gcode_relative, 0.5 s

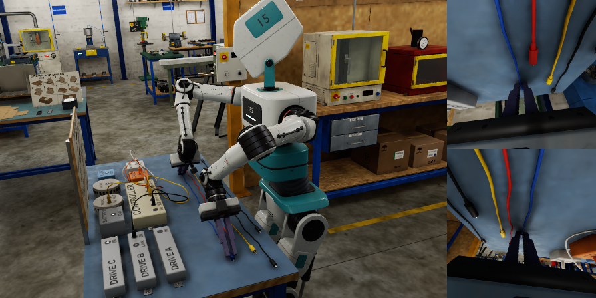R 387 -312 17, 3 -71 -71, 100 4 0, 11. L 369 384 17, -1 70 -71, -100 -2 0, 12. Base. Camera 659 1348 720, -26 -90 -34, -95 29 -4

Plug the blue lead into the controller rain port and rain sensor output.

T1 G91 G1 X5.6 Y-1.5 Z28.0 A0.4 B-0.2 C-0.4 S0.0
T2 G91 G1 X2.7 Y-7.1 Z28.6 A-0.4 B0.1 C0.5 S0.0
